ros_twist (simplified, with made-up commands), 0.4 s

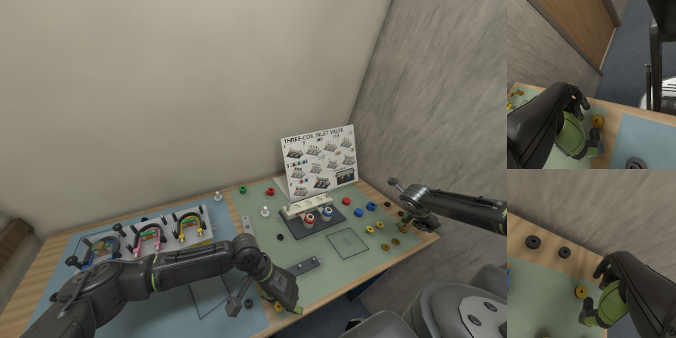R 234 -738 872, 0 0 -100, -26 -97 0, 21, tips 17 22 106, 17 72 108, 7 43 74, -10 40 66, -22 39 60. L 209 -157 858, 0 0 -100, 71 71 0, 21, tips 17 -22 106, 17 -72 108, 7 -44 74, -10 -40 66, -21 -39 59. Base. Camera 102 -37 1454, 73 -29 -61, -37 -93 0

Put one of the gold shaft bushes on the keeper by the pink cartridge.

right_twist: {linear: {x: 0.000, y: 0.000, z: 0.000}, angular: {x: 0.00, y: 0.00, z: 0.00}}
right_gripper: {position: 0.021}
right_thumb: {thumb_x: 0.000, thumb_y: 0.000, thumb_z: 0.000}
right_index: {index_x: 0.000, index_y: 0.000, index_z: 0.000}
right_middle: {middle_x: 0.000, middle_y: 0.000, middle_z: 0.000}
right_ring: {ring_x: 0.000, ring_y: 0.000, ring_z: 0.000}
right_little: {little_x: 0.000, little_y: 0.000, little_z: 0.000}
left_twist: {linear: {x: 0.001, y: 0.001, z: -0.046}, angular: {x: 0.00, y: 0.00, z: 0.00}}
left_gripper: {position: 0.014}
left_thumb: {thumb_x: 0.002, thumb_y: -0.012, thumb_z: -0.001}
left_index: {index_x: 0.003, index_y: 0.013, index_z: 0.000}
left_middle: {middle_x: 0.000, middle_y: 0.000, middle_z: 0.000}
left_ring: {ring_x: 0.000, ring_y: 0.000, ring_z: 0.000}
left_little: {little_x: 0.000, little_y: 0.000, little_z: 0.000}
cmd_vel: {linear: {x: 0.000, y: 0.000}, angular: {z: 0.000}}
